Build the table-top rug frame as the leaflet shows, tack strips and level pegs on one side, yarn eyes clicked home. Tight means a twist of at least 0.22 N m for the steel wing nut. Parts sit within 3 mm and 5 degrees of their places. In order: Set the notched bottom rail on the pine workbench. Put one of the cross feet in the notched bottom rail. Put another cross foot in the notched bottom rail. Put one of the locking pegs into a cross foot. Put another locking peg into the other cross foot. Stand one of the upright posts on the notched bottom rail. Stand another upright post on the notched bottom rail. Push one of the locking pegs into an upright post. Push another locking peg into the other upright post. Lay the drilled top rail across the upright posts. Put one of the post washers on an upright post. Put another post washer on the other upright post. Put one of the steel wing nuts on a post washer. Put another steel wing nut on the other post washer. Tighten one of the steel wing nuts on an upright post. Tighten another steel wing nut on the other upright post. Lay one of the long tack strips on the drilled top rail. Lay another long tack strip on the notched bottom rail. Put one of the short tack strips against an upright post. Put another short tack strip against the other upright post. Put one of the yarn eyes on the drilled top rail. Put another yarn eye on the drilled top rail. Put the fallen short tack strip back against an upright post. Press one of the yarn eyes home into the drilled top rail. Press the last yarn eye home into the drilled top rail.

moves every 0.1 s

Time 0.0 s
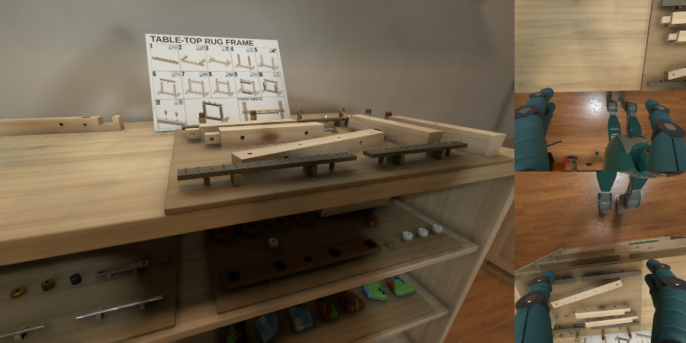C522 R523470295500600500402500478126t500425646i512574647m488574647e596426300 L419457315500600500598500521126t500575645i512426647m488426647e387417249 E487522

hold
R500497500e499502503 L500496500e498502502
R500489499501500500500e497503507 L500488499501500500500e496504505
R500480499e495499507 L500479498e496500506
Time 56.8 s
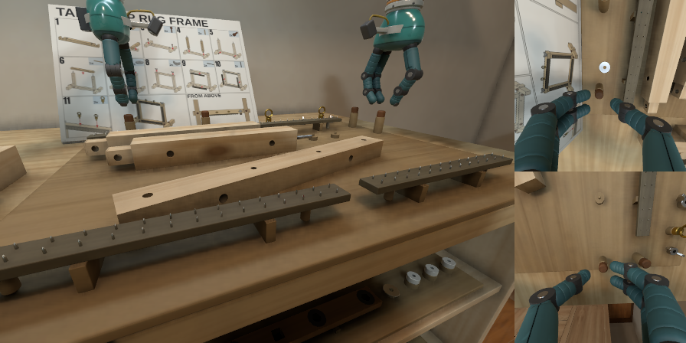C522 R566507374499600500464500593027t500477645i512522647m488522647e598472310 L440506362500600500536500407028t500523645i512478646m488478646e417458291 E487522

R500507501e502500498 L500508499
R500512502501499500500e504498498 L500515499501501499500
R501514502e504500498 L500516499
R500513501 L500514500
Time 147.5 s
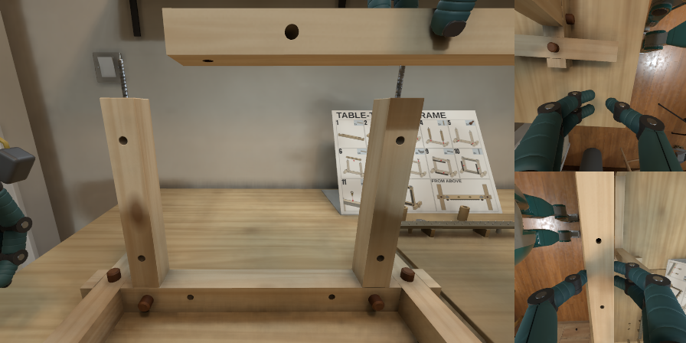C515 R529483295499600500499500600030t500477645i512523646m488523646e600443276 L433538296501600500500500400015t500516646i512484647m488485646e374460254 E500515

hold
R492488506
R483476512e480482504
R473469520t500529487i500474490m500475491e468475506
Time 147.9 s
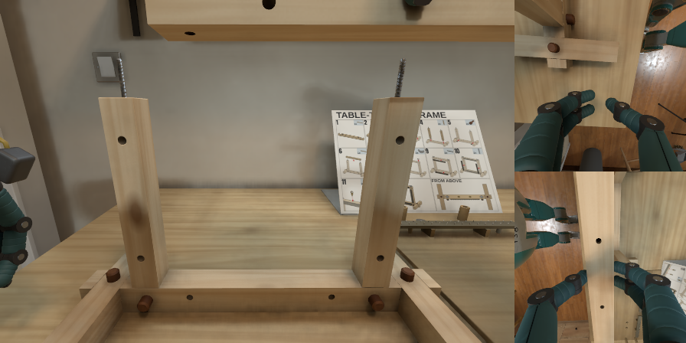C515 R525478297499600500499500600030t500477645i512523646m488523646e595439277 L433538296500600500500500400015t500516646i512484647m488485646e373460254 E500515

R465470526e458472506
R459479531501500500500e451478508
R457491533502500500500e450488509
R464509528e459503511
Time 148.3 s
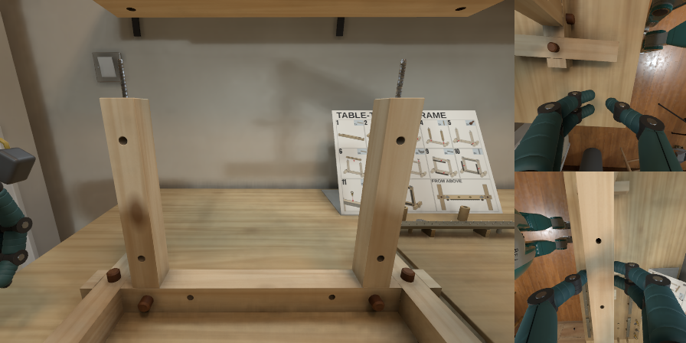C515 R506470311500600500499500600030t500477645i512523646m488523646e575431281 L433539296501600500500500400015t500516646i512484647m488485646e374460254 E500515

R473519521
R486518511
R496512503
R500505500
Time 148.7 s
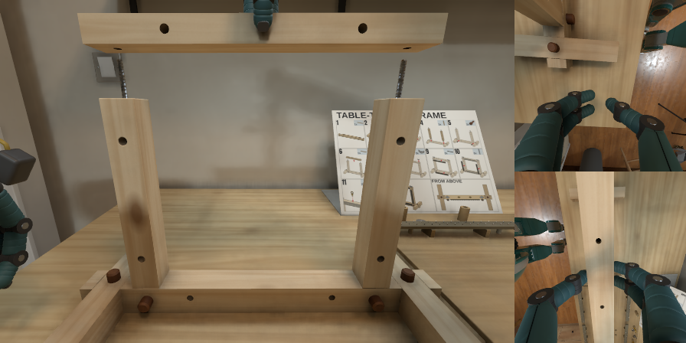C515 R501477315499600501499499600030t500477645i512523646m488523646e568434284 L433539296501600500500500400015t500516646i512484647m488485646e374460254 E500515

hold
hold
hold
R500501501
R499503501
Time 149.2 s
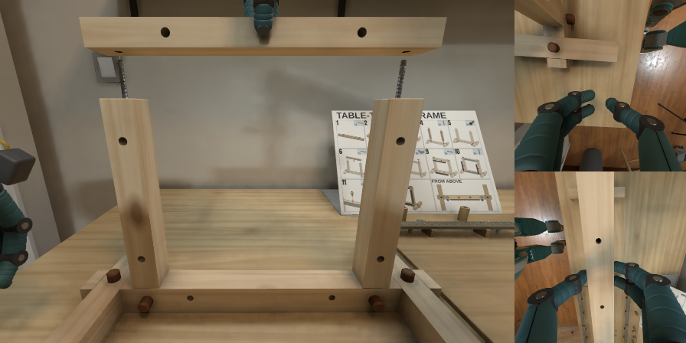C515 R501478316499600501499499600030t500477645i512523646m488523646e568435284 L433539296501600500500500400015t500516646i512484647m488485646e374460254 E500515

R499504501
R500503500
R499503500
R499503500
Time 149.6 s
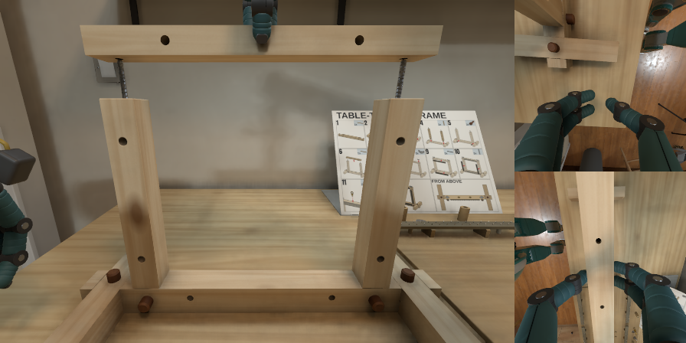C515 R501479316499600501499499600030t500477645i512523646m488523646e568436284 L433539296501600500500500400015t500516646i512484647m488485646e374460254 E500515

R500502501
hold
R502500500
R502501499
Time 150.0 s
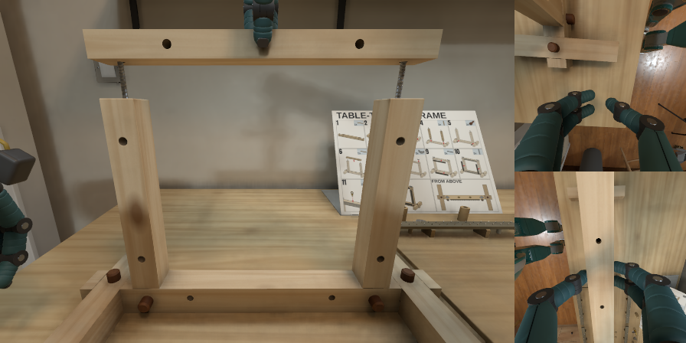C515 R501480316499600501499499600030t500477645i512523646m488523646e568436284 L433539296501600500500500400015t500516646i512484647m488485646e374460254 E500515

R500501498
hold
R499501500
R499502501
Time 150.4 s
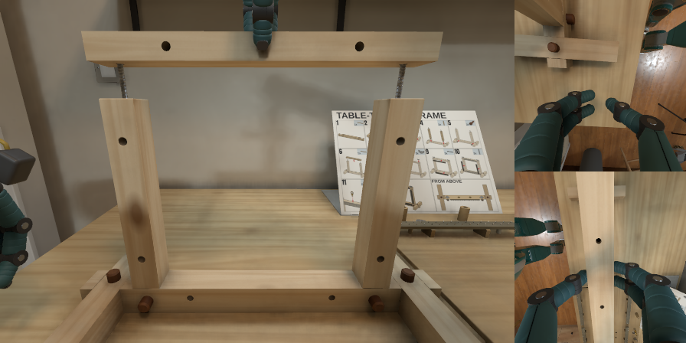C515 R501480316499600501499499600030t500477645i512523646m488523646e568436284 L433539296501600500500500400015t500516646i512484647m488485646e374460254 E500515

hold
R500500500
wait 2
R500504500
R500508500
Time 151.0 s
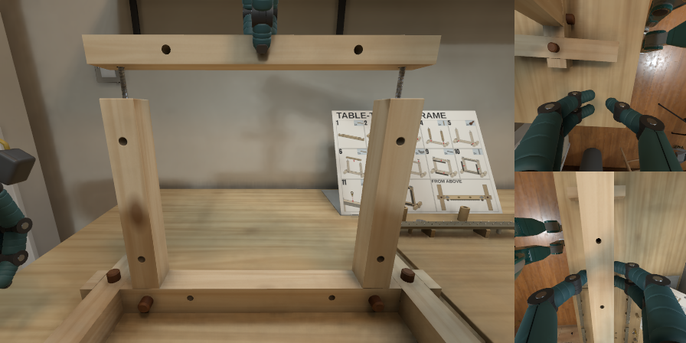C515 R501482316499600501499499600030t500477645i512523646m488523646e568437285 L433539296501600500500500400015t500516646i512484647m488485646e374460254 E500515

R500512500
R500513500
R500512500
R500509500
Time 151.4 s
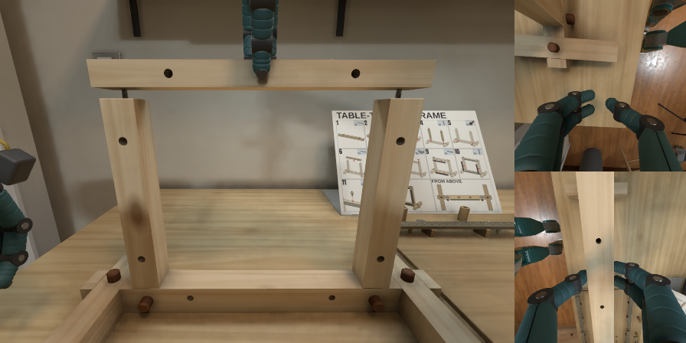C515 R501487316499600501499499600030t500477645i512523646m488523646e569440286 L433539296501600500500500400015t500516646i512484647m488485646e374460254 E500515

R500506500
R500504500
R500502500
hold
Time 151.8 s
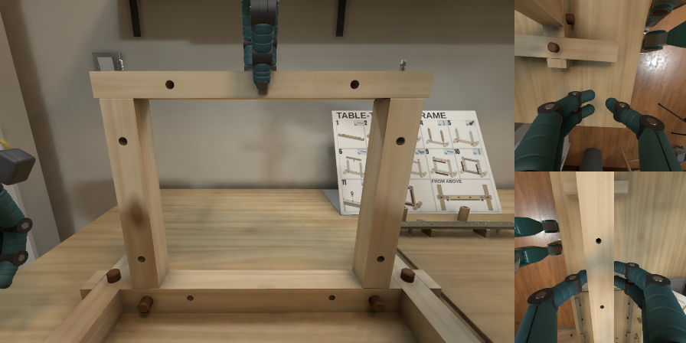C515 R501489316499600501499499600030t500477645i512523646m488523646e569441286 L433539296501600500500500400015t500516646i512484647m488485646e374460254 E500515

hold
R500500500t500522492i500480493m500481493
Rt500508498i500493498m500493498
Rt500499500i500501500m500501500
Rt500498500i500502500m500502500
Rt500497500i500503500m500503500
Rt500497500i500504500m500504500
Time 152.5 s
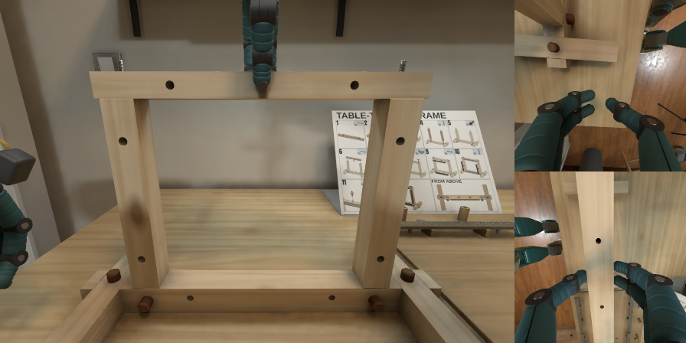C515 R501489316499600501499499600036t500473645i512526647m488526647e570441286 L433539296501600500500500400015t500516646i512484647m488485646e374460254 E500515

Rt500491500i500508500m500508500
Rt500493500
Rt500495500
hold
R500499500
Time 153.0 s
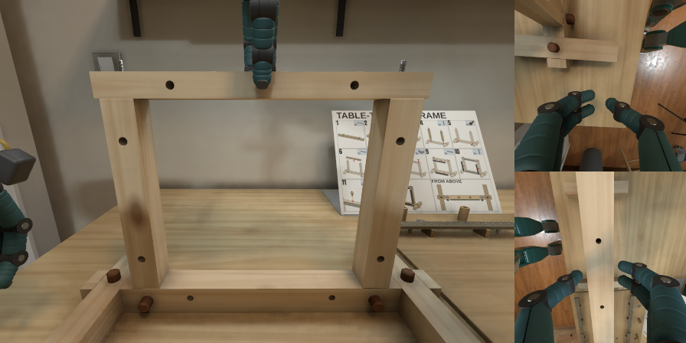C515 R501489316499600501499499600051t500466645i512533647m488533647e570441286 L433539296501600500500500400015t500516646i512484647m488485646e374460254 E500515

R500494500
R500488500
R500484500
R501482500500501500500
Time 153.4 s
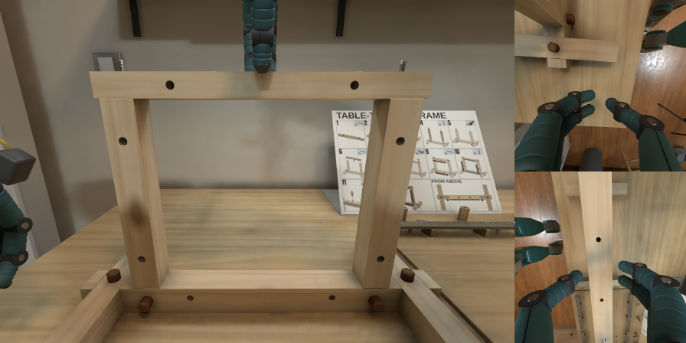C515 R501485316499600501499499600051t500466645i512534647m488534647e569439285 L433539296501600500500500400015t500516646i512484647m488485646e374460254 E500515

R500482500e498487495
R500485500e498489496
R500492500
hold
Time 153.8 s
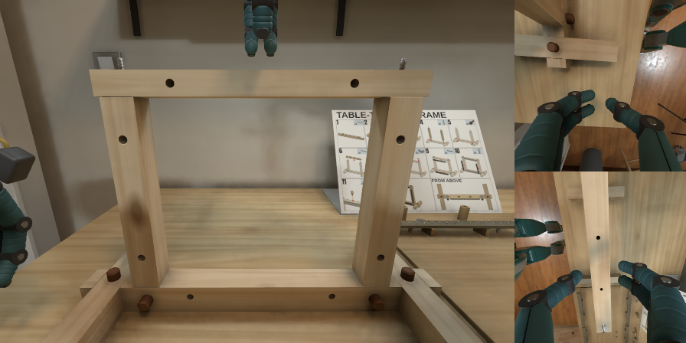C515 R501478316499600501500499600051t500466645i512534647m488534647e568435284 L433538296501600500500500400015t500516646i512484647m488485646e374460254 E500515

R500499500
hold
Lt500501500
Lt500509503i500492503m500491503
Lt500528505i500473505m500473505
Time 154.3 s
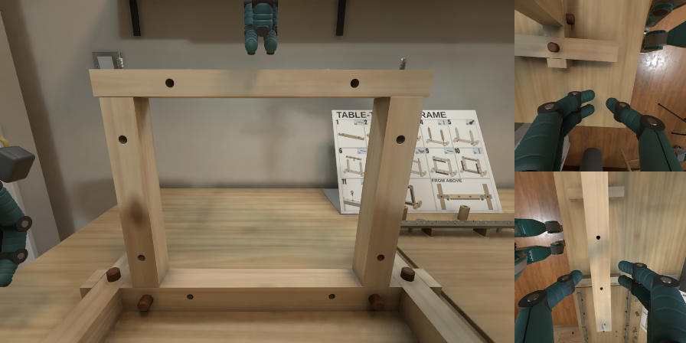C515 R501478316499600501500499600051t500466645i512534647m488534647e568435284 L433538296501600500500500400019t500519647i512483647m488483647e374460254 E500515

Lt500542503i500456503m500454503
Lt500545497i500453497m500452497
Lt500532495i500466495m500466495
Lt500518495i500482495
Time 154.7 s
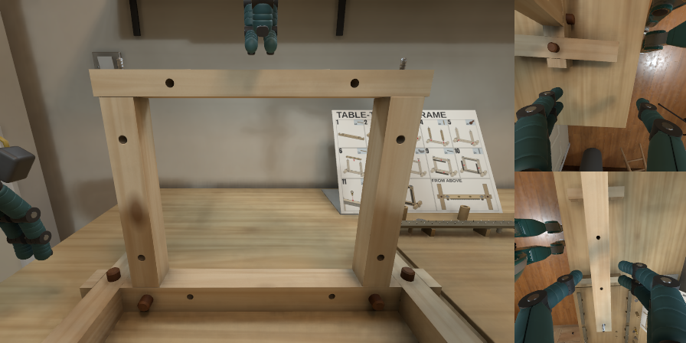C515 R501478316499600501500499600051t500466645i512534647m488534647e568435284 L433538296501600500500500400118t500567648i512433649m488432649e374460254 E500515

Lm500494498
hold
Rt500499500m500501500
Rt500493502i500506501m500506501 Lt500501500
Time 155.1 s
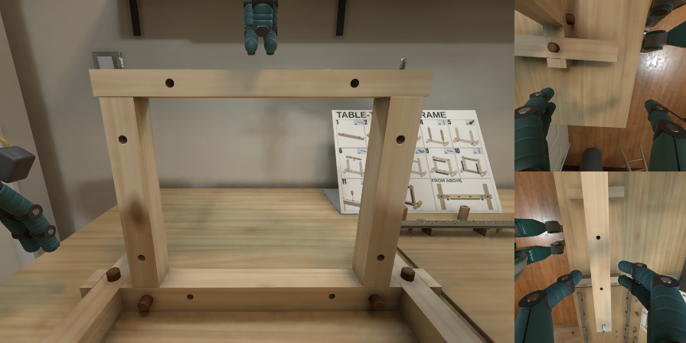C515 R501478316499600501500499600051t500465645i512534647m488534647e568435284 L433538296501600500500500400126t500574645i512426647m488426647e374460254 E500515

Rt500481504i500519503m500519503
Rt500471503i500532502m500531502
Rt500469499i500530499m500532499
Rt500478497i500522497m500522497
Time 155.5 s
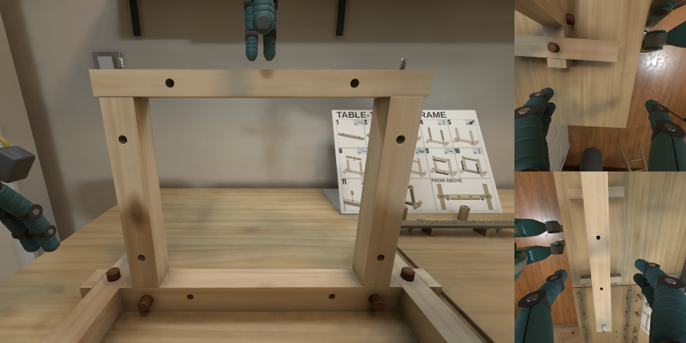C515 R501478316499600501500499600099t500442649i512558650m488558650e568435284 L433538296501600500500500400126t500575646i512426646m488426647e374460254 E500515

Rt500488496i500511497
Rt500495498
hold
R502500500500501500500t500504500i500497500m500497500 L501498499500501500500t500496500i500505500m500504500
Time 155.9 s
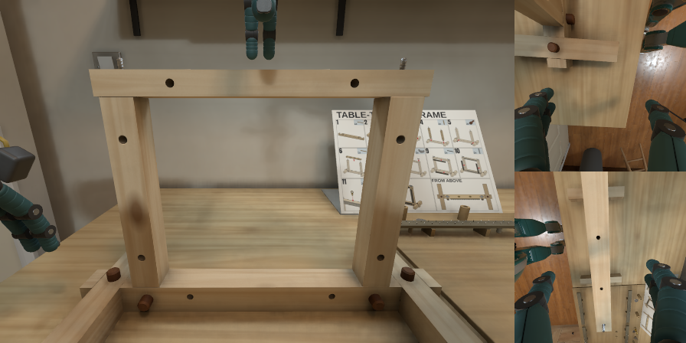C515 R501478316499600501500499600126t500425646i512573647m488573647e568435284 L433538296501600500500500400126t500575646i512426646m488426647e374460254 E500515

R508498502500508500500t500512500i500488500m500489500 L508489495500506500500t500488500i500512500m500512500
R516495504500517500500t500512500m500489500 L515478491500513500500t500488500i500512500
R524492506500525500500t500510499i500490499m500490499 L522469488500518500500t500490499i500511499m500510499
R529491507500530500500t500507499i500490499m500490499 L526465485500521500500t500493500i500511500m500510500
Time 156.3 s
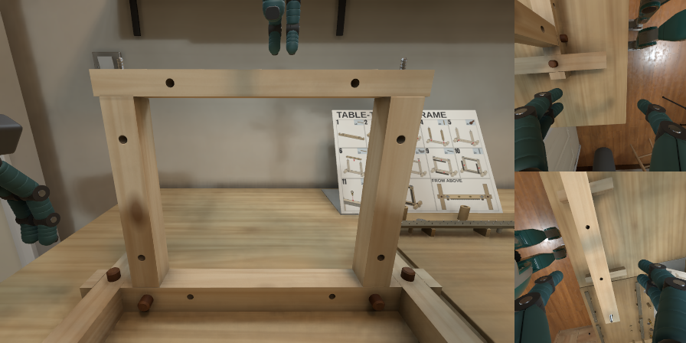C515 R507476318500600501522499597106t500438646i512561647m488561647e572434283 L439530292501600500483501401106t500562646i512440647m488439647e375457255 E500515

R531490508500532500500t500505500i500489500m500490500 L527463484500523500500t500495500i500512500m500511500
R531491508500533500500t500505500i500488500m500489500 L525463485499522500500t500495500i500512500m500511500
R531491508500533500500t500506500i500487497m500488498e518491490 L522467487499519500500t500494500i500512496m500511499
R530490508500532500500t500508500i500488493m500489495 L518474489499516500500t500492500i500512491m500511495
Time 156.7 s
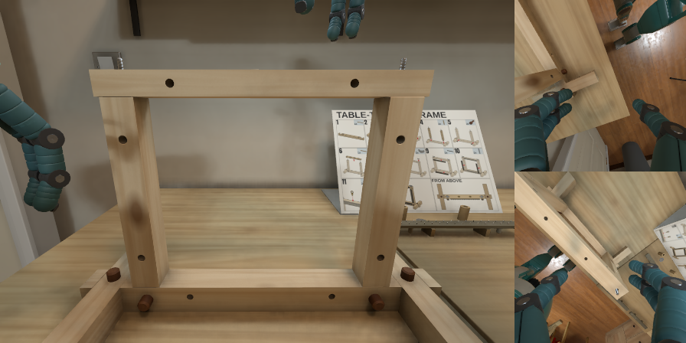C515 R521472321500600501566499575085t500445646i512546646m488547646e581431279 L450514285501600500452501412085t500555646i512455646m488452647e379451259 E500515

R525491506500527500500t500508500i500487486m500488488 L511486493500509500500t500491500i500514485m500512489
R519495505500521500500t500509498i500488487m500487486 L504496498500503500500t500491498i500511488m500513485
R510497503500511500500t500509495i500489492m500489490 Lt500491494i500510493m500511489
Rt500509491i500490497m500490495 Lt500491491i500508498m500510494
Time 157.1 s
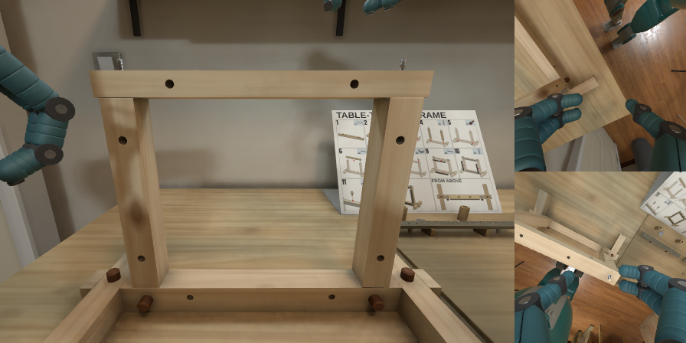C515 R529470323500600501586500551057t500456644i512530632m488531632e585430277 L453510284500600500445500416057t500544644i512471631m488469632e381450261 E500515

R500500500500500500500t500510488i500494499m500492498 Lt500490487m500508498
Rt500511489i500496499 Lt500489489
Rt500509493 Lt500491493i500502500
Rt500507497i500499500 Lt500493497 B500499500
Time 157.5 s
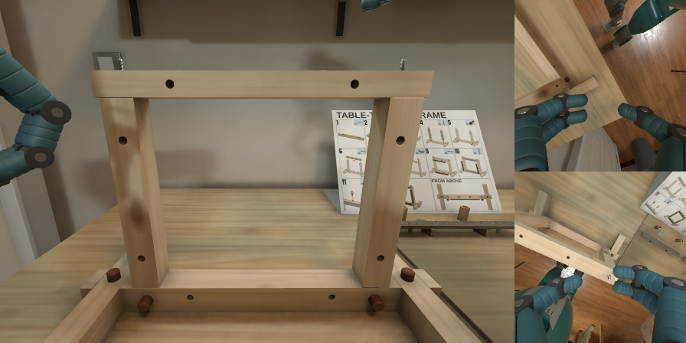C515 R529470323500600501586500551039t500468631i512524631m488524631e585430277 L453511284500600500445500416038t500532631i512476631m488476630e381450261 E500515

Rt500506499 Lt500494500 B500497500
Rt500495503i500498500m500498500 L500500500t500505503i500502499m500502499 B500494500
Rt500503500i500499500m500500501 Lt500497500i500500499m500501500 B500491500
Rm500501500 Lt500497499i500499500 B500489500
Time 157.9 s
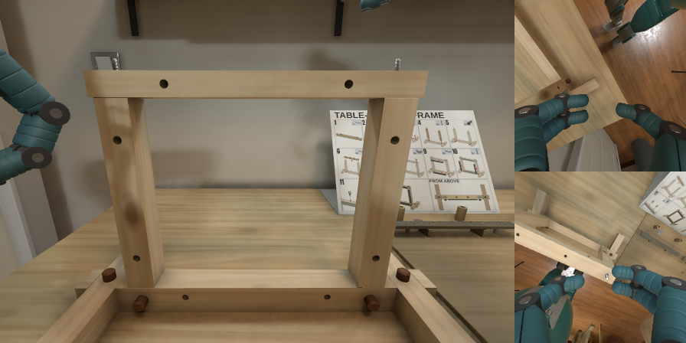C515 R529470323500600501586500551035t500471631i512523631m488522630e586430277 L453511284501600500445500416034t500529631i512478630m488477630e382450261 E500515

Ri500501500m500501500 Li500499501m500499501 B500487500
B500485500
B501483500
B501481500
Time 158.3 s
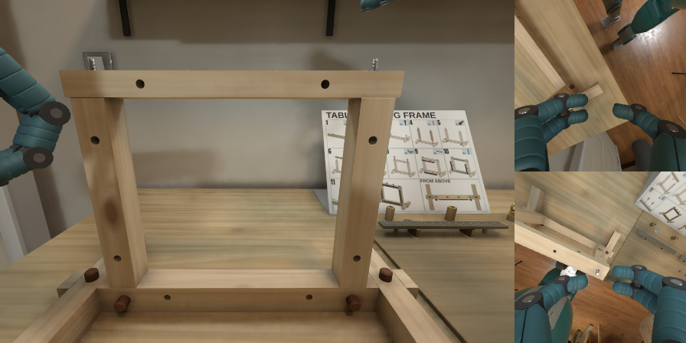C515 R529470323500600501586500551031t500476630i512523631m488523631e586430277 L453511284500600500445500416031t500524629i512477631m488477631e381450261 E500515

R501500500 B500478500
B500476500
B500474500
B501473500
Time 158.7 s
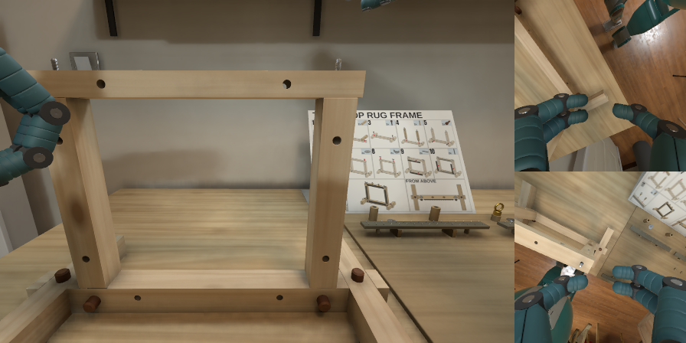C515 R529470323500600501586500551031t500476630i512523631m488523631e585430277 L453511284500600500445500416031t500524629i512477631m488477631e381450261 E500515

B501471499
B501469499
B500468500
B500467500
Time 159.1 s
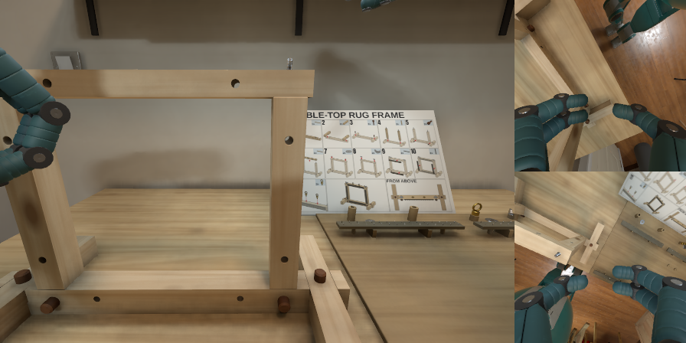C516 R529470323500600500586500551031t500476630i512523631m488523631e585430277 L453511284500600500445500416031t500524629i512477631m488477631e381450260 E500515

B501465500
B501464500
B501463500
B501462500
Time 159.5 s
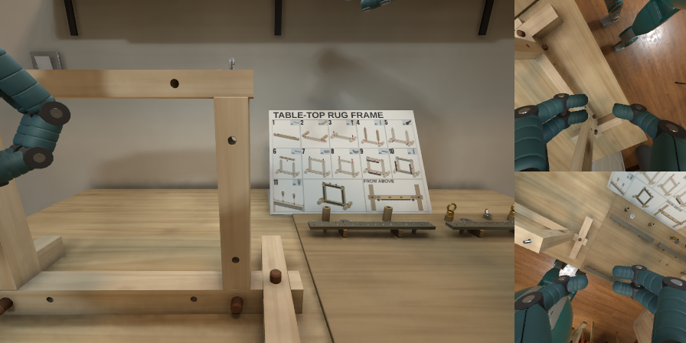C516 R529470323500600500586500551031t500476630i512523631m488523631e585430277 L453511284500600500445500416031t500524629i512477631m488477631e381450261 E500515

B501461500
B500461500
B500461500
B501460499
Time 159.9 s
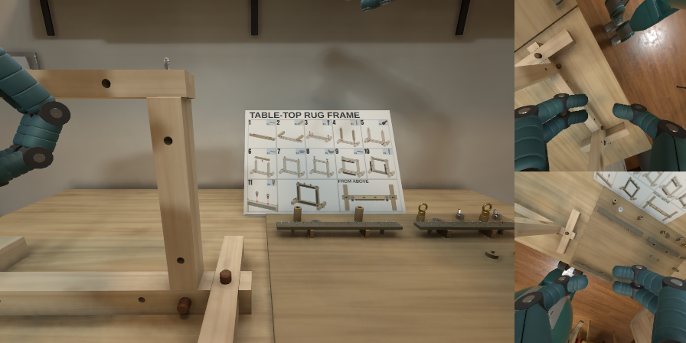C516 R529470323500600500586500551031t500476630i512523631m488523631e587430277 L453511284500600500445500416031t500524629i512477631m488477631e383450261 E500515

B501460499
B501460500
B501460500
B501461500
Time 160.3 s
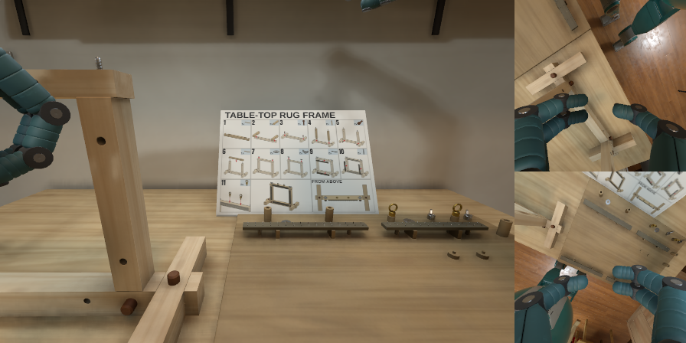C515 R529470323500600500586500551031t500476630i512523631m488523631e585430277 L453511284500600500445500416031t500524629i512477631m488477631e381450261 E500515

B500461500
B500461500
B501462500
B501463500
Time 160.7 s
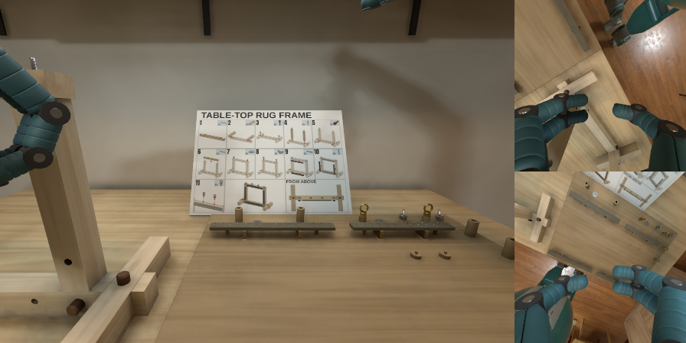C515 R529470323500600501586500551031t500476630i512523631m488523631e585430277 L453511284500600500445500416031t500524629i512477631m488477631e381450261 E500515

B501464500
B501465499
B501466499
B500468500
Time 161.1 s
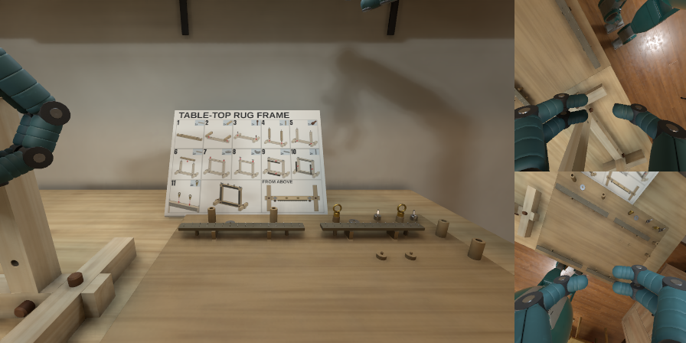C515 R529470323500600501586500551031t500476630i512523631m488523631e585430277 L453511284500600500445500416031t500524629i512477631m488477631e381450261 E500515

B500469500
B500471500
B501473500
B501475500
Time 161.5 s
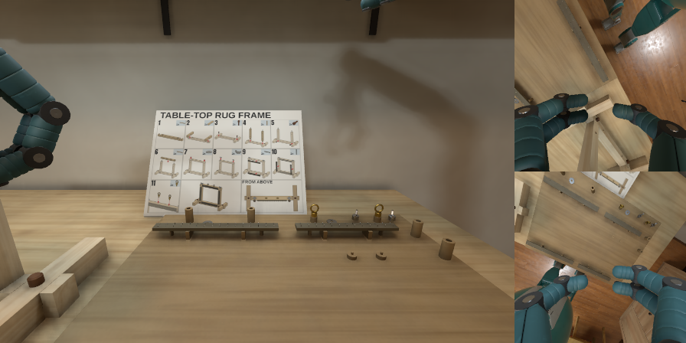C515 R529470323500600501586500551031t500476630i512523631m488523631e585430277 L453511284500600500445500416031t500524629i512477631m488477631e381450261 E500515

B501476500
B500478500
B500480500
B500482500
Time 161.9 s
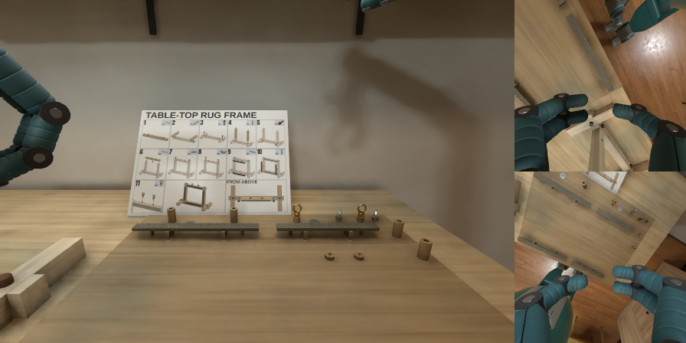C515 R529470323500600501586500551031t500476630i512523631m488523631e585430277 L453511284500600500445500416031t500524629i512477631m488477631e381450261 E500515

B500485500
B500487500
B501489500
B501492500
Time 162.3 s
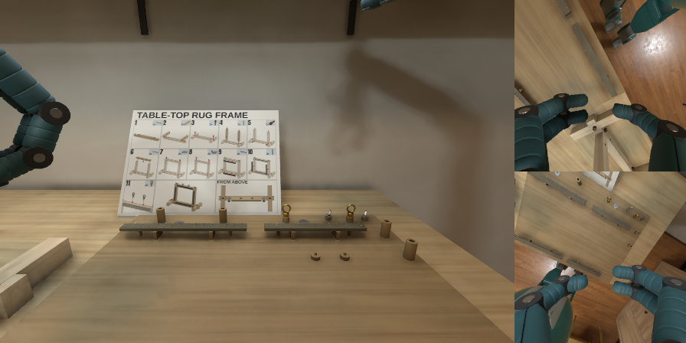C515 R529470323500600501586500551031t500476630i512523631m488523631e586430277 L453511284500600500445500416031t500524629i512477631m488477631e381450261 E500515

B500494500
hold
hold
hold
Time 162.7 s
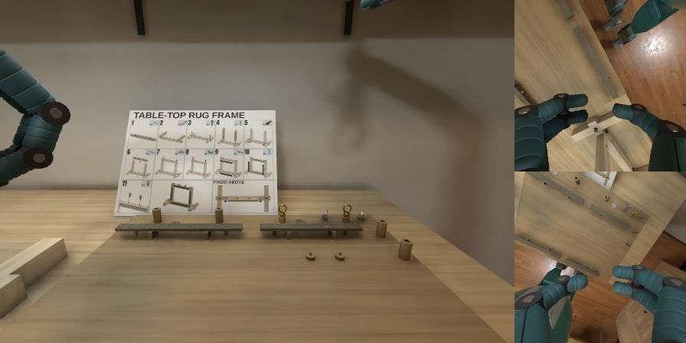C515 R529470323500600501586500551031t500476630i512523631m488523631e585430277 L453511284500600500445500416031t500524629i512477631m488477631e381450261 E500515

hold
hold
hold
hold
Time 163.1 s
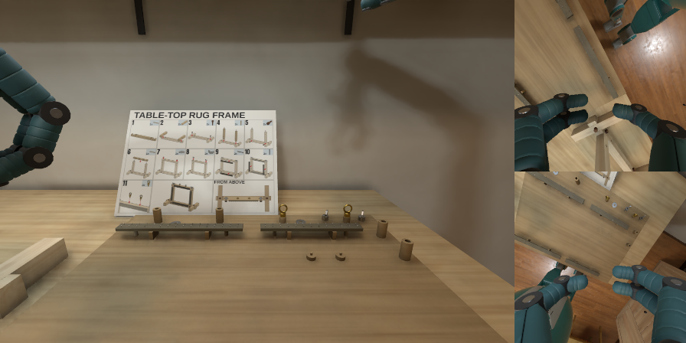C515 R529470323500600500586500551031t500476630i512523631m488523631e585430277 L453511284500600500445500416031t500524629i512477631m488477631e381450261 E500515

hold
R500502501 L500501500
R500510502499500500500e502516509 L500508500499500500500e499514506
R500520503498500500500e504533519 L500517501498500500500e498530513
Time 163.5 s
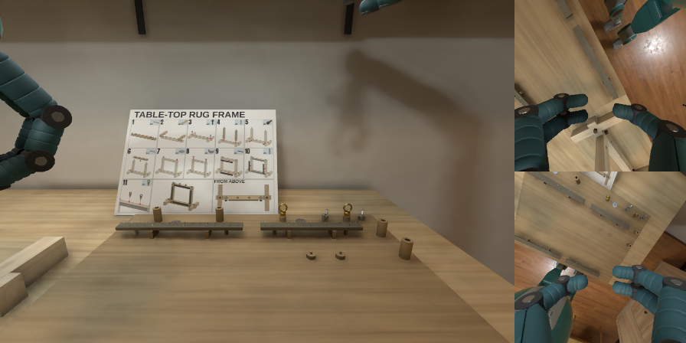C515 R529470324500600500586500551031t500476630i512523631m488523631e586431278 L453511284500600500445500416031t500524629i512477631m488477631e381452262 E500515

R500528504e506545524 L500525501498500500500e497542517
R500526502499500500500e506546522 L500526501e497543515
R500523499500500500500e505542518 L500525500e498540513
R500521497e503537514 L500522499e499536511
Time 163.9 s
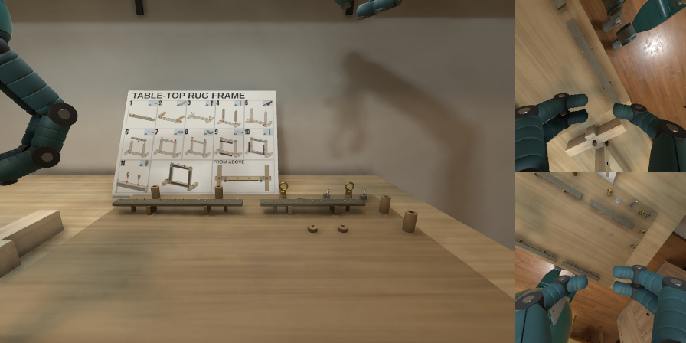C515 R529470326500600498586501551031t500476630i512523631m488523631e588437289 L453510285501600498445499416031t500524629i512477631m488477631e379456269 E500515

R499516498e501531512 L500517499e499530509
R499515499501500500500e500528510 L500516500e500527508
R500517499e501526508 L500517500e500528508
R500516499e501522506 L500517500501500500500e501528508
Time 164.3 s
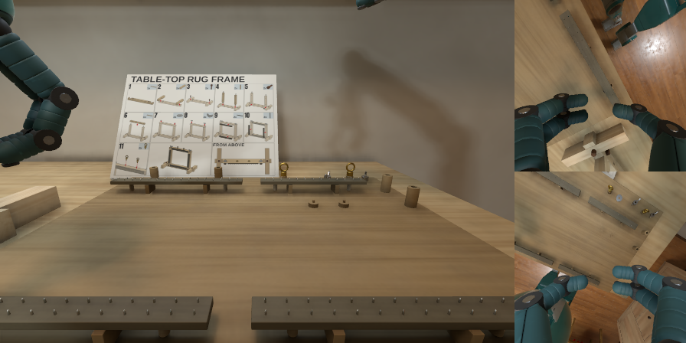C515 R529467327500600499586501551031t500476630i512523631m488523631e589439295 L453507286501600498445499416031t500524629i512477631m488477631e379458274 E500515

R500514498501500500500e501519504 L500517500e501529508
R500512498e501517503 L500514500501500500500e502528508
R500505499501500500500e500510502 L500506500e502519506
L500501500501500500500e502508503
